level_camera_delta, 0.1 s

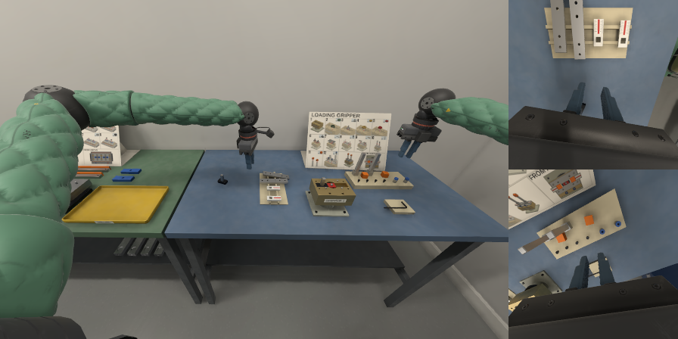R 629 364 611, 0 100 0, 97 0 -23, 18. L -17 399 599, 5 100 0, -24 1 -97, 30. Base. Camera 545, 0 58 81, 100 0 0

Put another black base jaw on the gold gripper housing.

R500500500 L450515517500505503500 B500500500
